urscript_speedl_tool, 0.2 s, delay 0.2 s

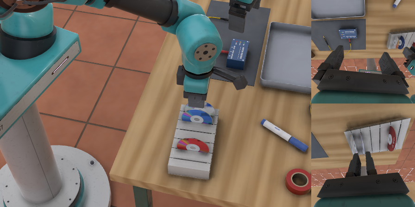R 67 884 779, 0 100 0, -20 0 -98, 17. L 194 779 964, 0 100 0, -48 0 -88, 94. Camera 1014, -3 75 66, 100 4 0

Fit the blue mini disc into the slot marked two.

speedl(in_tool([-0.071, -0.016, -0.091, 0.00, 0.00, 0.00]), a=5) # right
rq_move(210) # right
speedl(in_tool([0.000, 0.000, 0.000, 0.00, 0.00, 0.00]), a=5) # left
rq_move(0) # left
